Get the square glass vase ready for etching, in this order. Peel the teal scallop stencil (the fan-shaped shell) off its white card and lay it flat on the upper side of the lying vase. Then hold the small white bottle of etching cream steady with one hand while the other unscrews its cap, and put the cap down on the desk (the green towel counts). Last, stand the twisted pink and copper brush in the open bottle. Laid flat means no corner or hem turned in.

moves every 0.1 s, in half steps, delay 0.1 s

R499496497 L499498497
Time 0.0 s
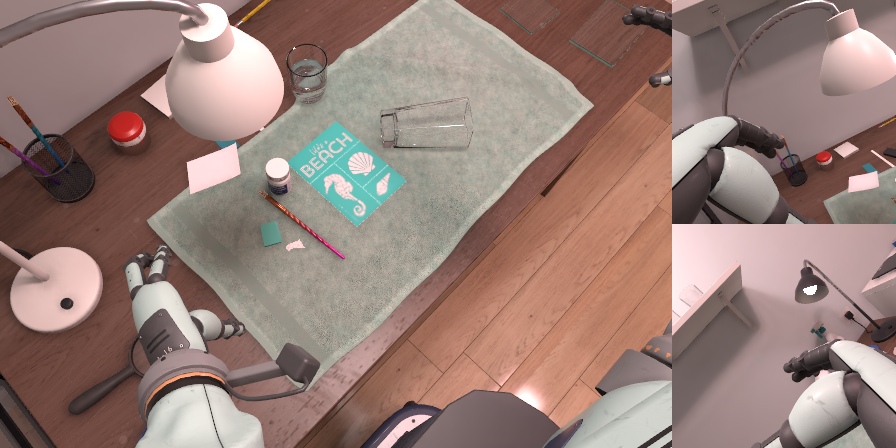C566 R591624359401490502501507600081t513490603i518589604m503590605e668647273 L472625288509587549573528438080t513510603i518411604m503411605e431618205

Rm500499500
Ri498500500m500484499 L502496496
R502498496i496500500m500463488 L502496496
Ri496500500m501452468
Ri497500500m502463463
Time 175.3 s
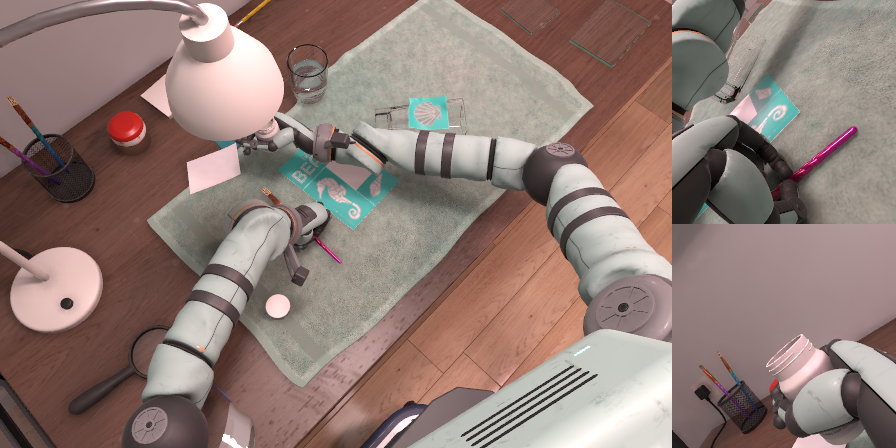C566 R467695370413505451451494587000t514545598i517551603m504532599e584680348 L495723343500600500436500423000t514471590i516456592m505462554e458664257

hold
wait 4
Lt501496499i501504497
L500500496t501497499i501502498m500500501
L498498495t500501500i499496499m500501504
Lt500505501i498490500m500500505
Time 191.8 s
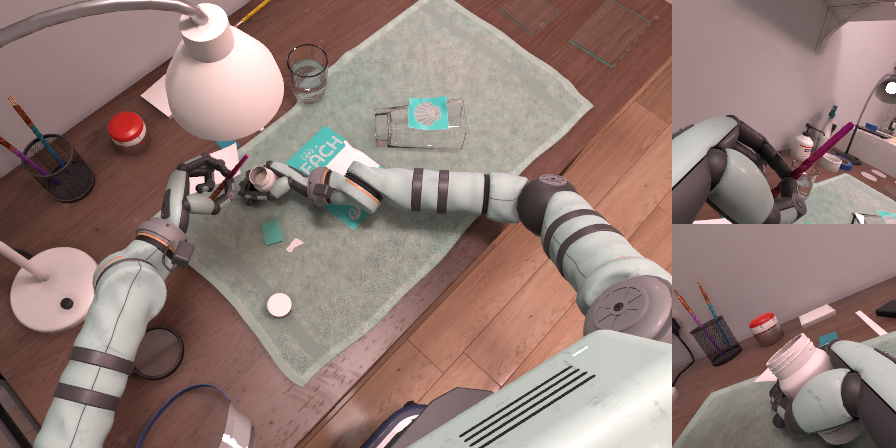C566 R466717357417532453451500587000t516546598i518551602m504534601e585691341 L469669343580534549545521413000t515469590i516455592m506462553e434662228

L501476521503478472500
R500498496 L501474521503478472500
L499474520501480471500
R501496498 L499476520500482473500
L500480518502484479500
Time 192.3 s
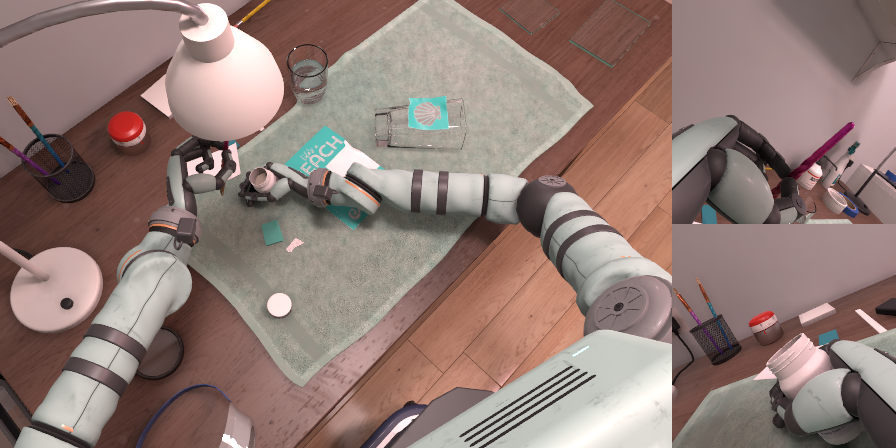C566 R466718357417532453451500587000t516546598i518551602m504534601e584692341 L468663350575511565565507424000t515469590i516455592m506462553e434649233

L501484512501486485500
L500490504500492491500
hold
hold
hold
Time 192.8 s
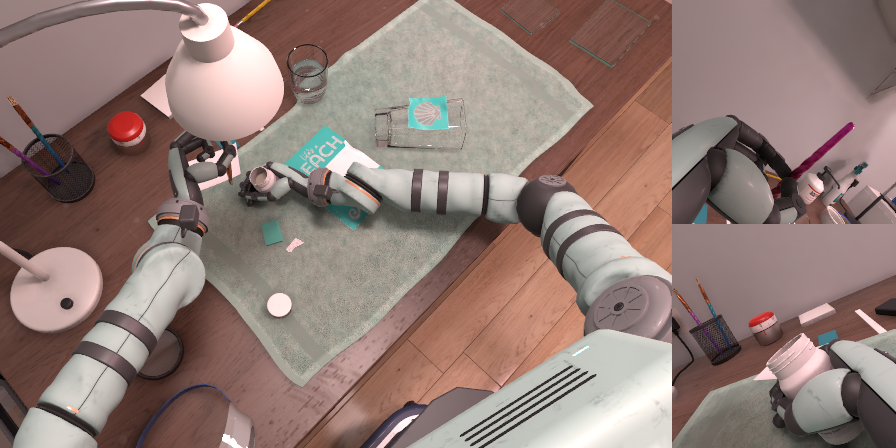C566 R466718357417532453451500587000t516546598i518551602m504534601e584692341 L468660353570504571571500430000t515469590i516455592m506462553e436644237

hold
hold
Ri499489496
R502498496t504527481i499491497m501491494
Rt500507496i499497500m500505500
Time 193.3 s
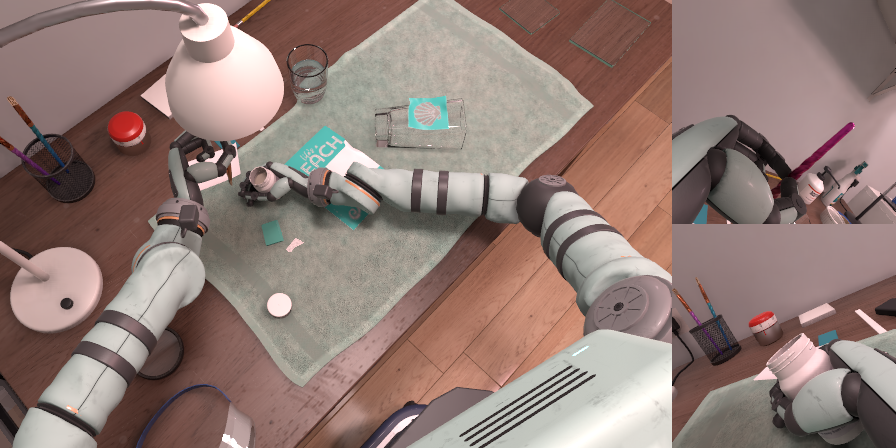C566 R466718357417532453451500587000t516545598i518551603m504534601e584692341 L468660353570504571571500429000t515469590i516455592m506462553e436643237

Rt498483505i500504502m499519503
Rt497476506i500506502m499522503
Rt497475506i500506502m500521503
Rt498480503i500504501m500510501
Rt499492501i500501501m500503501
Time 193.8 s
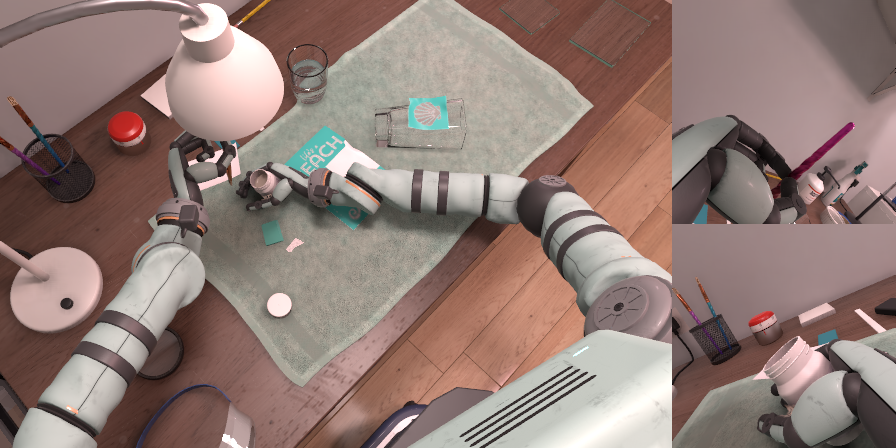C566 R466718357417532454451500587023t513522604i518558605m503558605e585692341 L467660353570504571571500429000t515469590i516455592m506462553e436644237

Rt500501500m500499500
Ri500499500
hold
hold
Rt500501500
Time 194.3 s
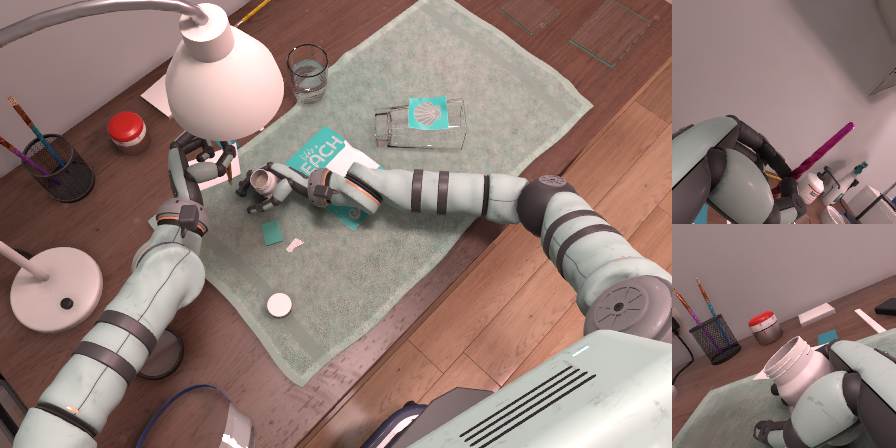C566 R466718357417532453451500587026t512520605i518558606m503558605e585692341 L468660353570504571571500429000t515469590i516455592m506462553e436644237

hold
hold
R501496498t500495500i500506500m500505500
R503496499t500489500i500511500m500511500
R504496500t500484500i500516500m500516500
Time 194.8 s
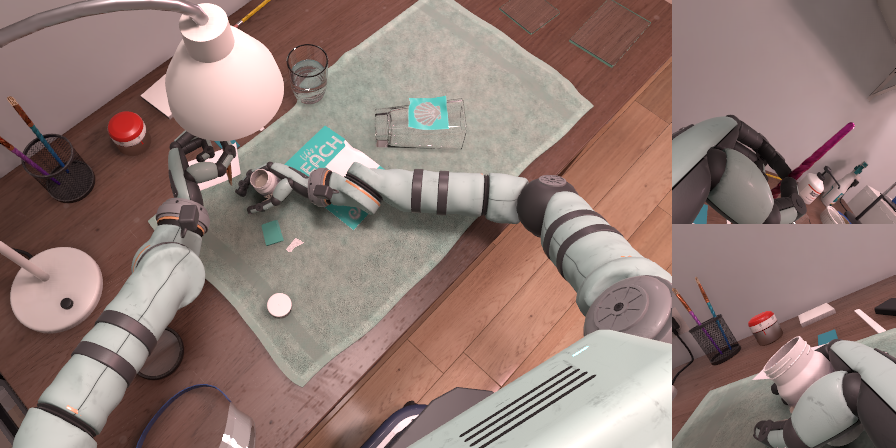C566 R466718357417532454451500587030t512518605i518560606m503560605e585692341 L467660353570504571571500429000t515469590i516455592m506462553e436644237

R505496498t500482500i500517500m500517500
R507494499
R508494502
R508494502
R508494502
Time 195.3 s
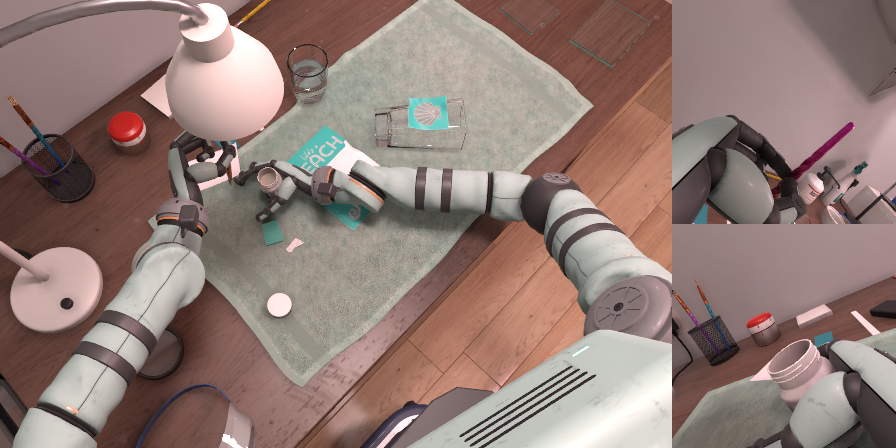C566 R468718358417532454451500587068t512499605i518579606m503579605e586691342 L468660353570504571571500429000t515469590i516455592m506462553e436644237

R508494502
R508494502
R510494503
R512492504
R515486505
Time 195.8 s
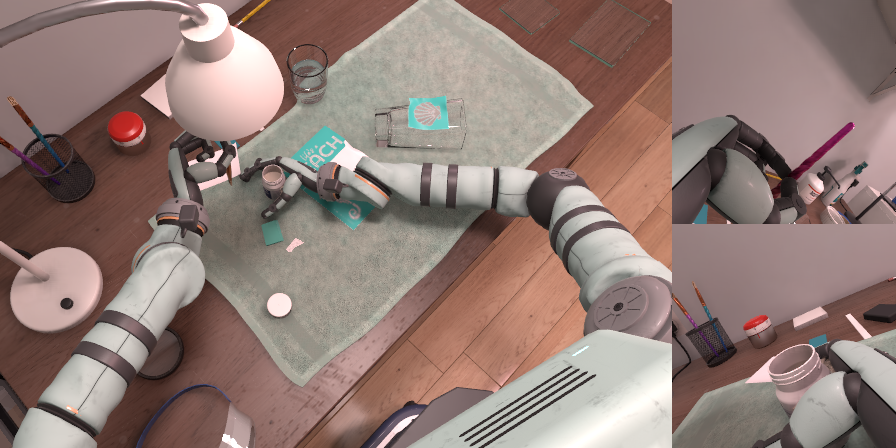C566 R470717360417532454451500587069t512498605i518579606m503579605e588689343 L467660353570504571571500429000t515469590i516455592m506462553e436644237

R522480509
R531474514501500498500
R538466517502500496500
R541460521503502495500
R545456522504504491500
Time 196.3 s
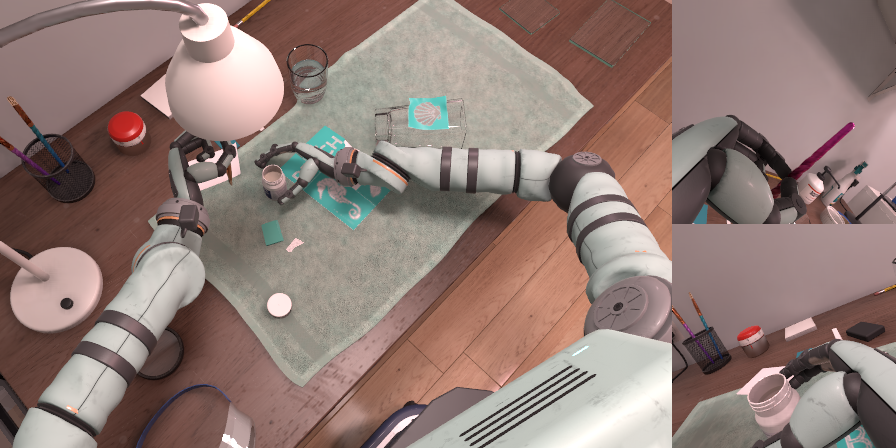C566 R478711364418534454451500587069t512498605i518579606m503579605e595683346 L468660353571504571571500429000t515469590i516455592m506462553e436644237

R546452521506504487500
R544450520509504487500
R542452519510504485500
R540456518508504484500
R532460516506504487500
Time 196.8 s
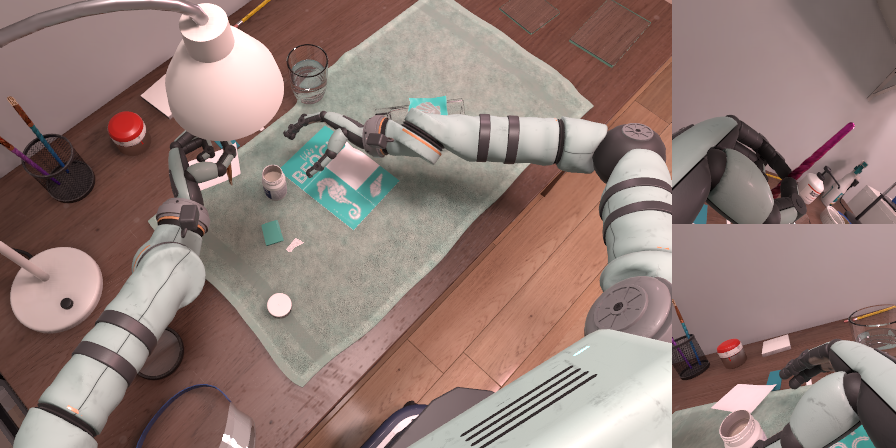C566 R491699371421547461455500590069t512498605i518579606m503579605e606670350 L468660353570504571571500429000t515469590i516455592m506462553e436644237

R526468511504504491500
R515482505503502495500
hold
hold
R500496496
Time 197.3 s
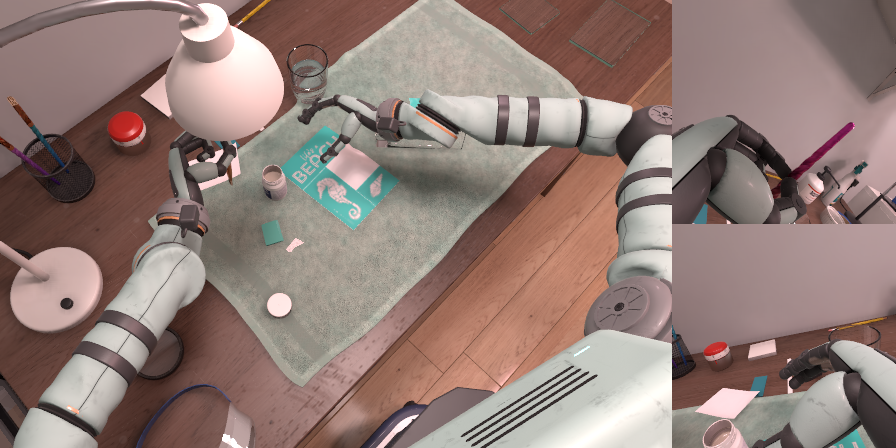C566 R496694374423553464458500591069t512498605i518579606m503579605e611661351 L468660353570504571571500429000t515469590i516455592m506462553e436644237

L503496499
L514500507
L525506517499500502500
L531510527498500504500
L536512531496500503500
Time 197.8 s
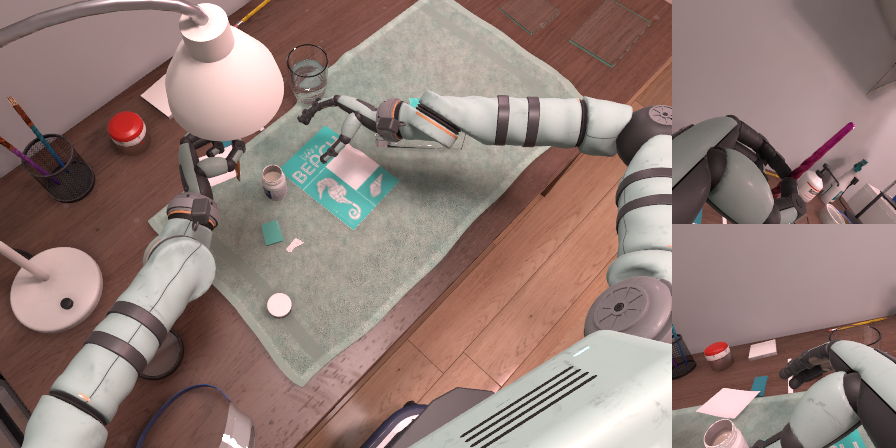C566 R496694373423553464457500591069t512498605i518579606m503579605e611661351 L471662356571505571571500429000t515469590i516455592m506462553e438644240

L537514532496498503500
L538516531496498503500
L536518527497500505500
L529524523498500504500
L519524516497500501500
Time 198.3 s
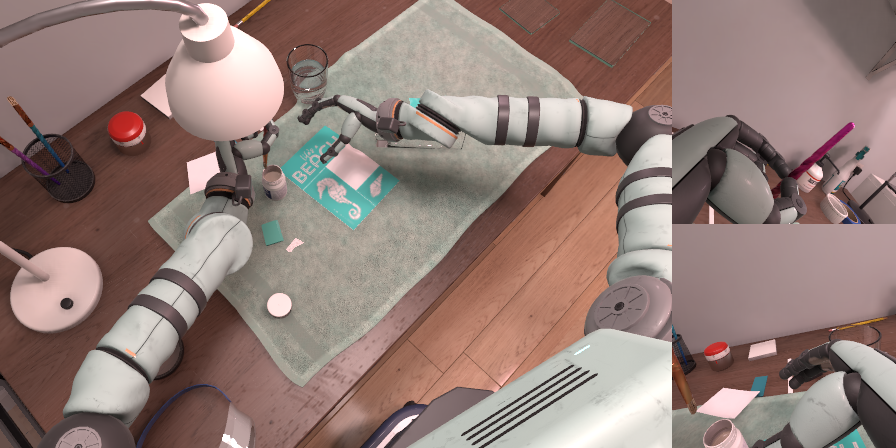C566 R496694374423553464457500590069t512498605i518579606m503579605e611661351 L481668366570509571571501429000t515469590i516455592m506462553e446644251

L512520508
L506508501
hold
L502496496
hold
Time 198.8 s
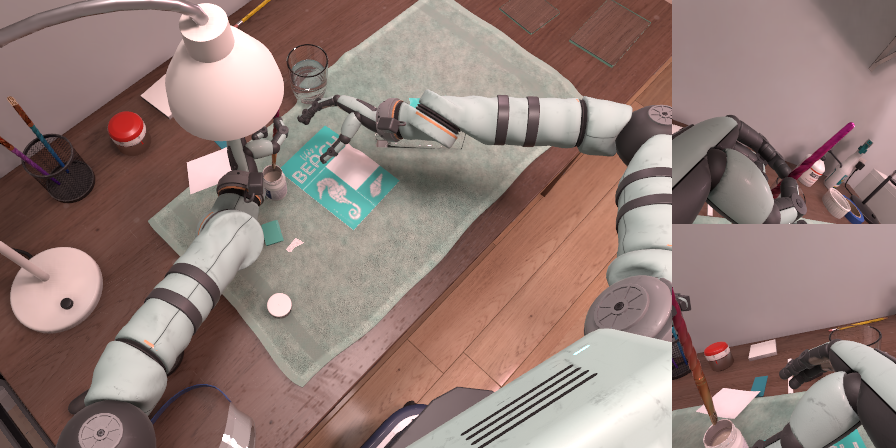C566 R496694374423553464457500590069t512498605i518579606m503579605e611661351 L483672368570510571571500429000t515469590i516455592m506462553e449647254

L500498496
L500504496
L499514497
L497522496
L496528494
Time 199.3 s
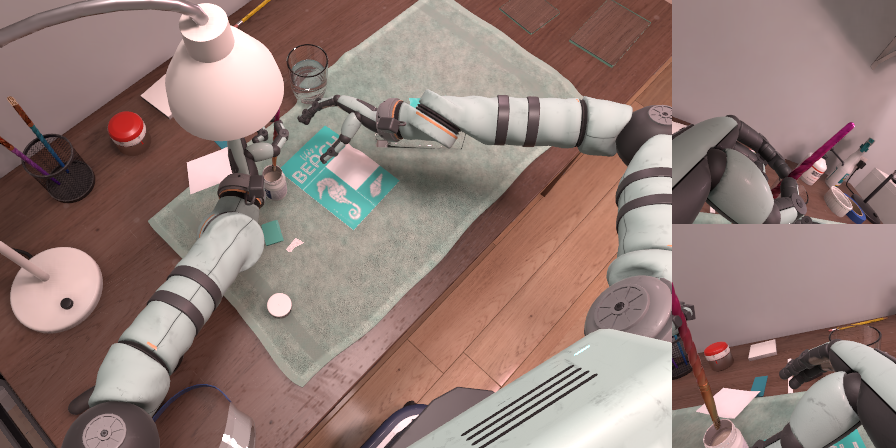C566 R496694374423553464457500590069t512498605i518579606m503579605e611661351 L483675368570510570571500429000t515469590i516455592m506462553e449649254

L495530493
L496530491
L497530492
L497530492
L497528492
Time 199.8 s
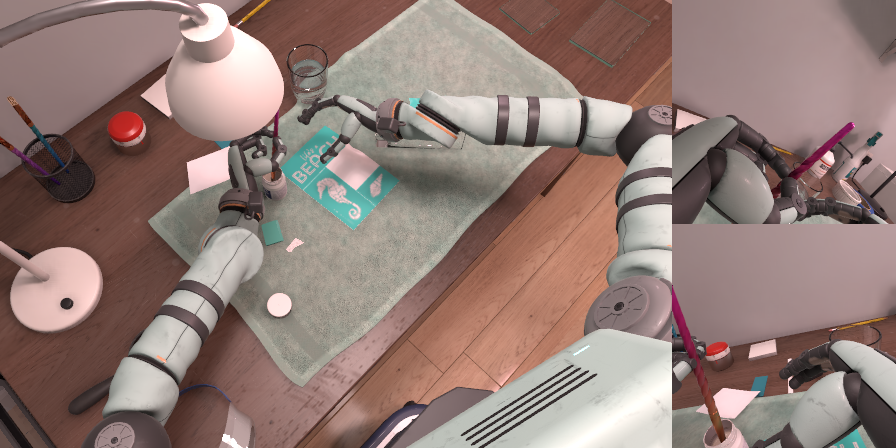C566 R496694374423553464457500590069t512498605i518579606m503579605e611661351 L482684367570510570571500429000t515469590i516455592m506462553e450659252

L496524494
L499520493
L499512493
L500504496
hold
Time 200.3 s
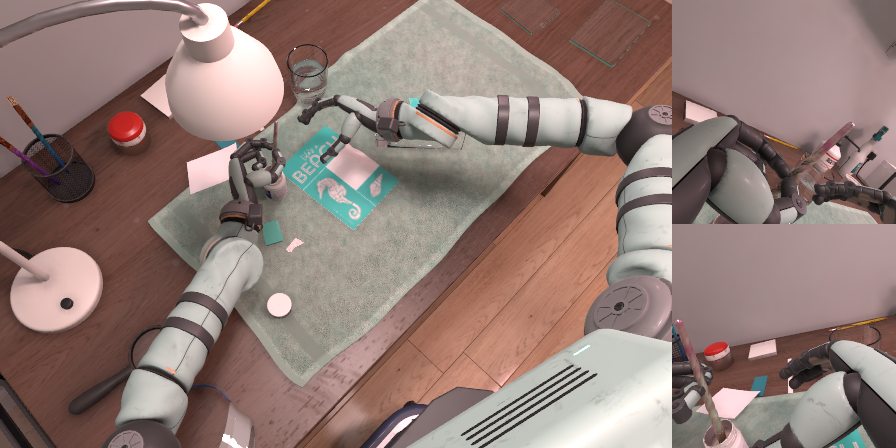C566 R496694374423553464457500590069t512498605i518579606m503579605e611661351 L481691366570510571571500430000t515469590i516455592m506462553e452666251

hold
hold
hold
hold
L503494495
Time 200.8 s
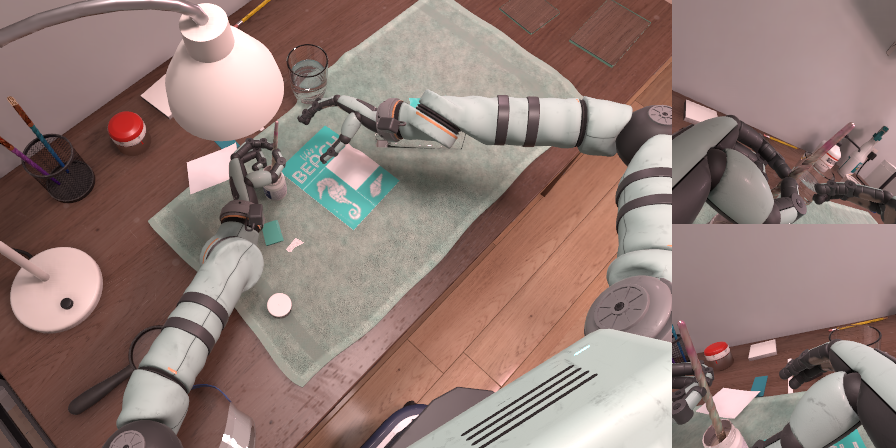C566 R496694374423553464457500590069t512498605i518579606m503579605e611661351 L481691367570510571571500430000t515469590i516455592m506462553e452667251

hold
hold
hold
R510488494502500496500 Lt500497498i501503498
R519480489504502493500 Lt499500500i500501500
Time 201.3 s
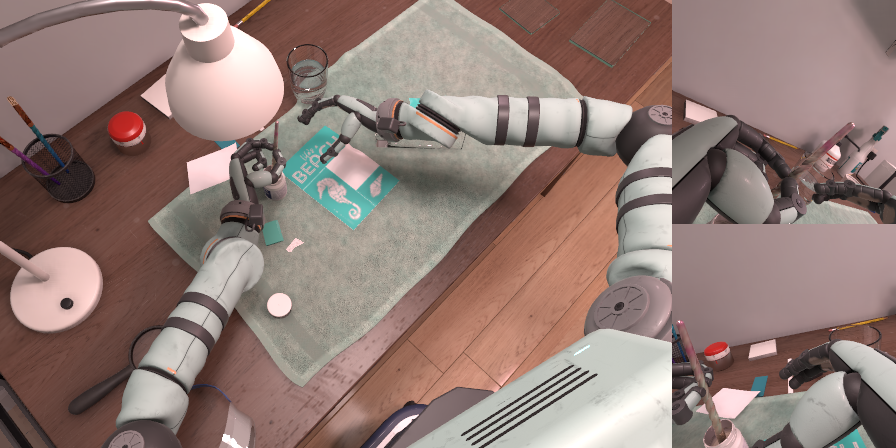C566 R496694373424554464457500590069t512498605i518579606m503579605e611661351 L481691366570510571571500430000t515469590i516455592m506462553e452667251

R524474488504502491500 Lt500501500i500499500
R528470485505502489500 Lt500502500i499498500
R528468485506502487500 Lt501502500i500497500
R528468485506500487500 Lt500503500i499497500
R530470486505500489500 Lt500508501i499491500m500501504
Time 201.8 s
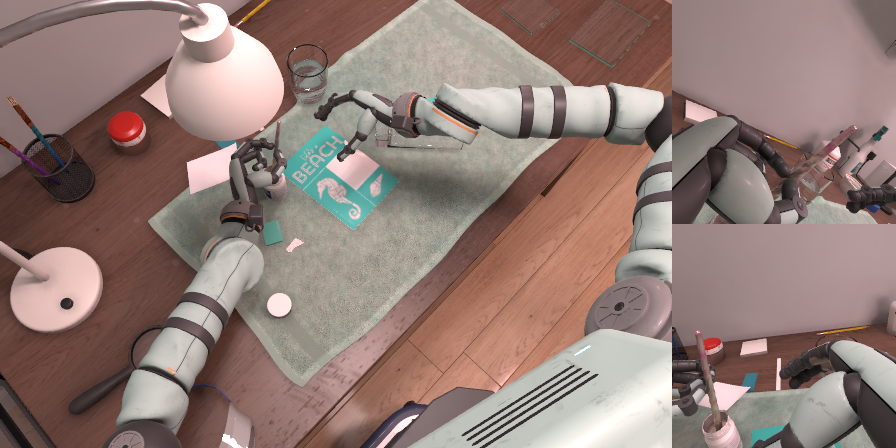C566 R503687371429563468459500591069t512498605i518579606m503579605e616652351 L481691366570510571571500429001t515471590i515452592m506462553e452667251

R527472487504502488500 L498494495t498513500i498486499m500501506
R522474487503502490500 L491492487t498517501i498483499m500502506
R517480488504500493500 L483492476m499500505
R510488494 L472490466499500502500t499507500i499493500m499500504
L466486456498500504500t499502499
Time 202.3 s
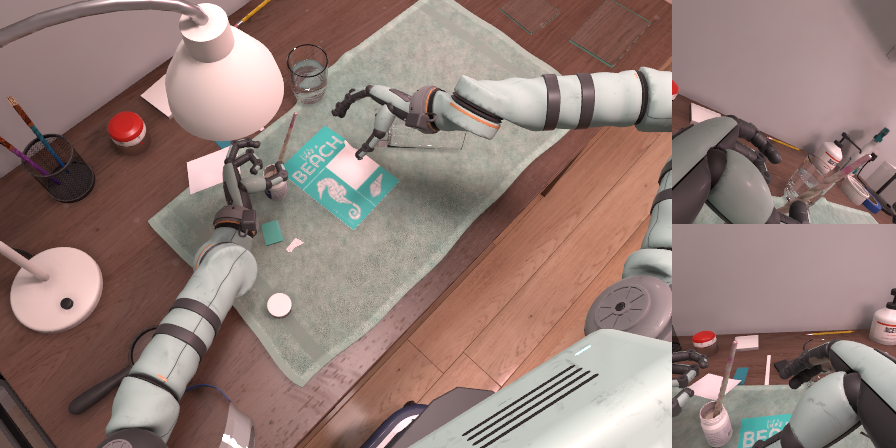C566 R510682368434570472460500592069t512498605i518579606m503579605e621642349 L478690363570510571571500430027t513488592i513434591m505464560e449666248

L466478447495498506500
L472472441488494510500t500500499
L479468440481492515500
L485466441477490520500
R502496496 L488468445476490521500
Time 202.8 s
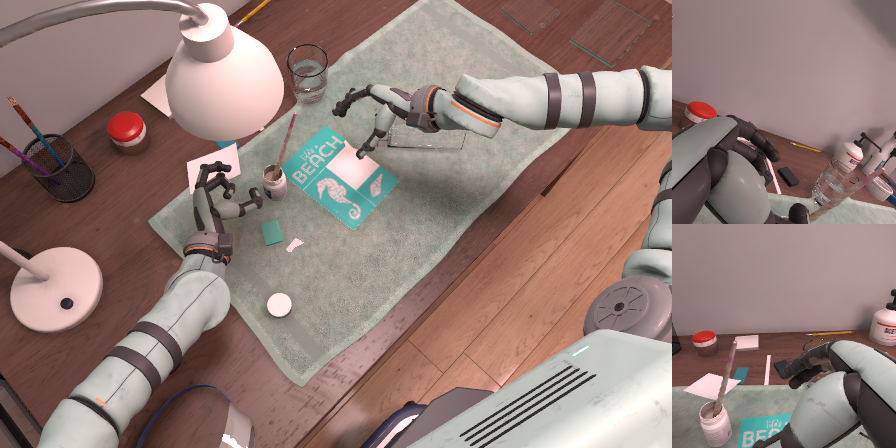C566 R510682368434570471460500592069t512498605i518579606m503579605e621641349 L470684349564525572575499434028t513489590i513432592m505464562e438647240

L489470447477490520500
L489472454480492517500
L493478465484494514500
L496486480
L499494493496500503500
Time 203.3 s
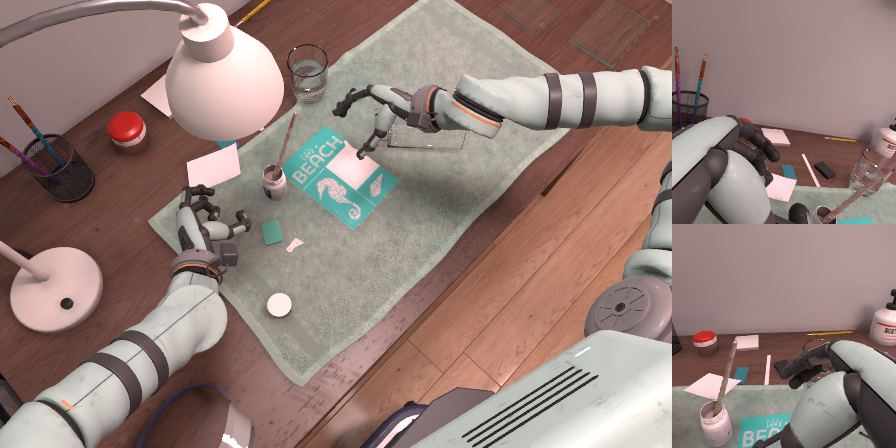C566 R510682368434570471460500592069t512498605i518579606m503579605e621641349 L467679337553546571580501440028t513489590i513432592m505464562e439619237

hold
hold
L502496496
hold
hold
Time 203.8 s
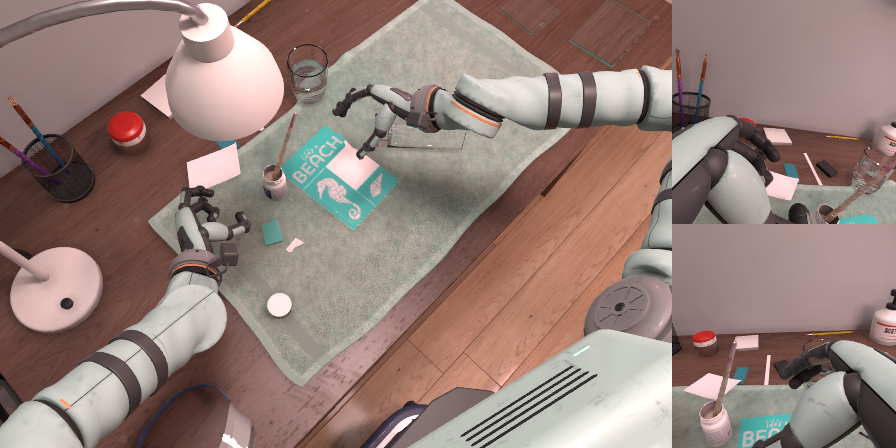C566 R510682368434570471460500592069t512498605i518579606m503579605e621641349 L466679337553547570580500440028t513489590i513432592m505464562e440617236

hold
hold
hold
hold
hold
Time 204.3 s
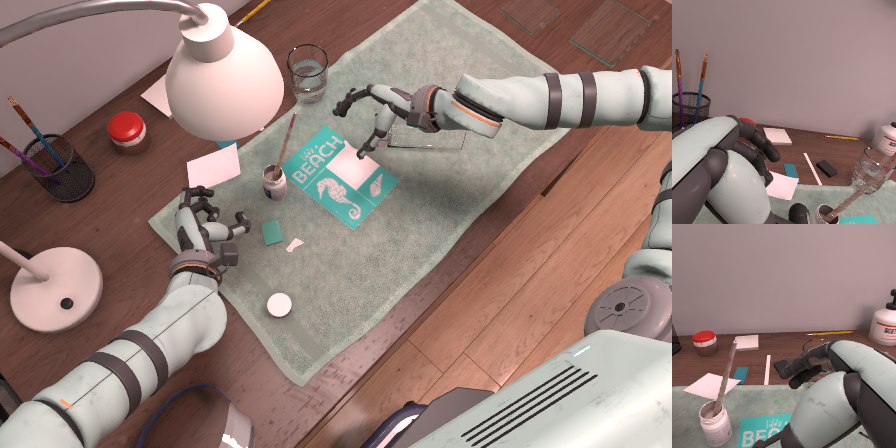C566 R510682368434570471460500592069t512498605i518579606m503579605e621641349 L466679337553547570580500440028t513489590i513432592m505464562e440617236

hold
hold
hold
hold
hold
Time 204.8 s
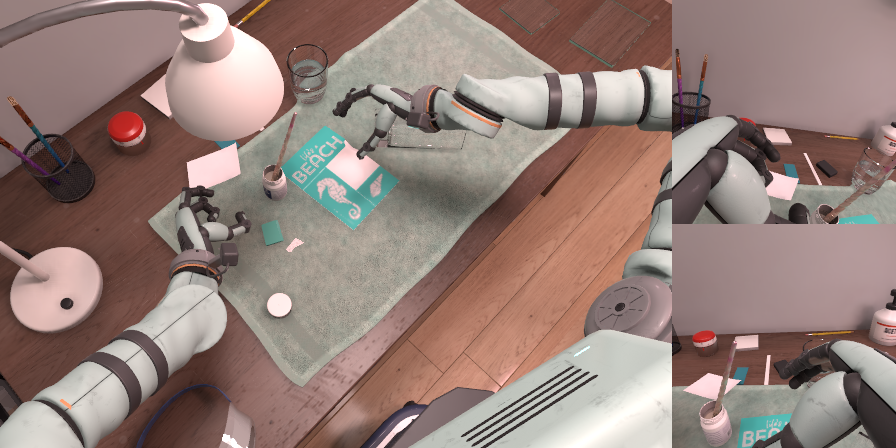C566 R510682368434570471460500592069t512498605i518579606m503579605e621641349 L466679337553547570580500440028t513489590i513432592m505464562e440617236

hold
hold
hold
hold
hold
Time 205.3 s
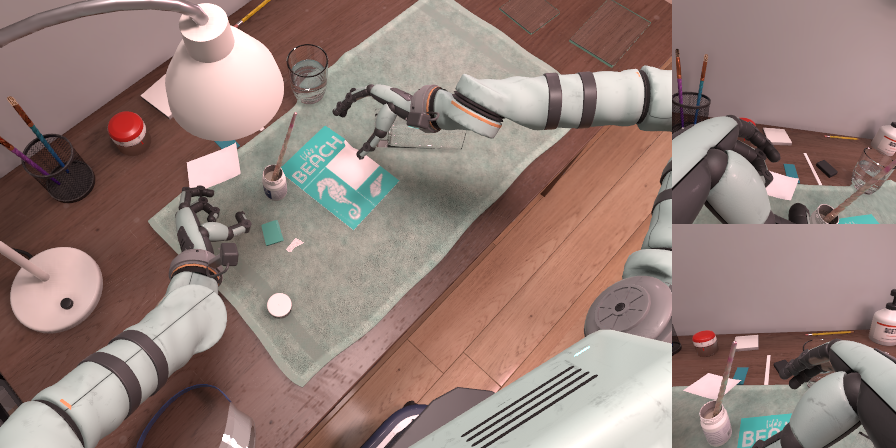C566 R510682368434570471460500592069t512498605i518579606m503579605e621641349 L466679337553547570580500440028t513489590i513432592m505464562e440617236

done
